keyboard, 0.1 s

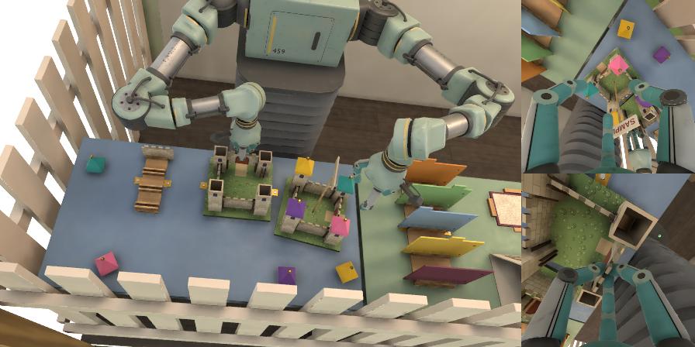R 64 1024 637, 3 100 -5, 12 4 99, 2, tips 0 -12 146, 6 4 146, -6 4 146. L 366 841 431, 0 100 0, -43 0 -90, 68, tips 0 42 147, 36 -21 147, -36 -21 147. Base. Camera 1129, 10 87 48, 99 -11 0

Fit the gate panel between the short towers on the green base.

R> d1 f6 x2
